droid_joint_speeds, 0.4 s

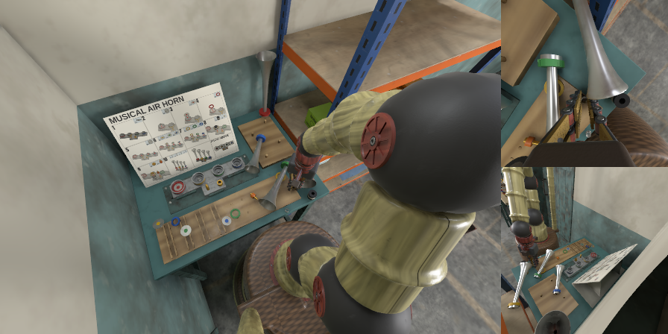R joints 27 -19 38 129 0 31 19, 295 -135 35, 0 0 -100, -72 -69 0, 12. Torso joints 103. Camera 36 164 778, 47 -20 -86, -39 -92 0

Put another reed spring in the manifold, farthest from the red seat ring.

[-0.02, -0.15, -0.21, 0.02, 0.00, 0.34, 0.00, 0.92, 0.000]
